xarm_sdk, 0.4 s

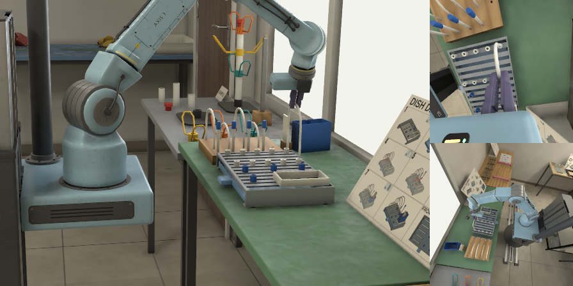R 604 163 170, 2 37 -93, 100 -3 1, 5. Base. Camera -33 -1624 538, 22 94 -25, 98 -22 2
arm.set_servo_cartesian([603.9, 162.9, 169.5, 179.6, -21.8, 88.6])
arm.set_gripper_position(56)
base.move(0.0, 0.0, 0.0)

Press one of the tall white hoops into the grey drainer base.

arm.set_servo_cartesian([602.9, 163.2, 149.4, 179.7, -21.8, 88.6])
arm.set_gripper_position(0)
base.move(0.0, -0.1, 0.0)
